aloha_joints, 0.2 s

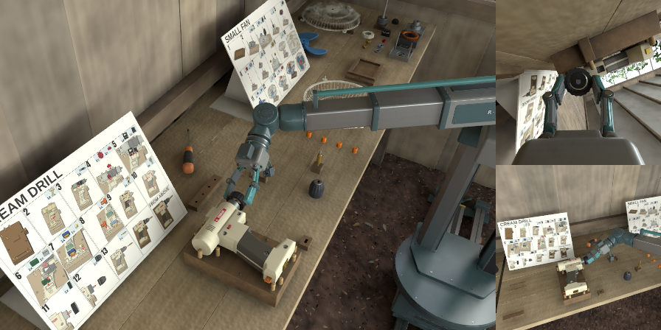R joints 61 82 152 152 67 -69 112, 618 -633 77, 90 14 -41, 1 94 34, 47. Torso joints 607. Base. Camera 1345 -275 920, -67 -31 -67, -46 89 5
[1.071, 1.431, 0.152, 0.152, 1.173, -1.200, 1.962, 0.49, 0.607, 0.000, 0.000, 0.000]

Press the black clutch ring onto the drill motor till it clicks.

[1.062, 1.431, 0.155, 0.155, 1.173, -1.190, 1.967, 0.39, 0.607, 0.000, 0.000, 0.000]
